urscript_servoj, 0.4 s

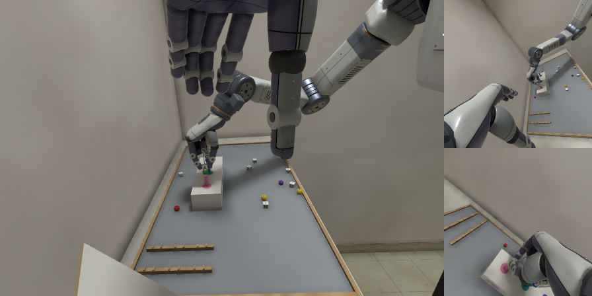R joints 26 36 -34 106 29 -72 34, 564 -188 135, -1 9 -100, 99 11 0, 3, tips 15 34 124, 16 58 126, 6 45 63, -10 42 56, -22 42 51. L joints 42 49 -24 120 88 -75 -15, 479 151 363, 11 -23 -97, -40 88 -26, 96, tips 15 12 123, 21 -106 124, 4 -106 125, -13 -107 122, -28 -104 102. Torso joints 850. Base. Camera 493 349 408, 3 -92 -39, -100 -1 -7
servoj([0.4623, 0.6216, -0.5951, 1.8485, 0.5108, -1.2599, 0.5955]) # right
rq_move(248) # right
set_thumb([0.015, 0.034, 0.124]) # right
set_index([0.016, 0.058, 0.126]) # right
set_middle([0.006, 0.045, 0.063]) # right
set_ring([-0.010, 0.042, 0.056]) # right
set_little([-0.022, 0.042, 0.051]) # right
servoj([0.7401, 0.8568, -0.4152, 2.0874, 1.5384, -1.3151, -0.2627]) # left
rq_move(0) # left
set_thumb([0.015, 0.012, 0.123]) # left
set_index([0.021, -0.106, 0.124]) # left
set_middle([0.004, -0.106, 0.125]) # left
set_ring([-0.013, -0.107, 0.122]) # left
set_little([-0.028, -0.104, 0.102]) # left
set_torso([0.850])
set_base([0.000, 0.000, 0.0000])

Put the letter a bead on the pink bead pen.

servoj([0.4586, 0.6211, -0.5956, 1.8462, 0.5068, -1.2533, 0.5958]) # right
rq_move(223) # right
set_thumb([0.015, 0.026, 0.124]) # right
set_index([0.015, 0.066, 0.125]) # right
set_middle([0.006, 0.044, 0.065]) # right
set_ring([-0.010, 0.042, 0.058]) # right
set_little([-0.022, 0.041, 0.053]) # right
set_base([0.000, 0.000, -0.0001])
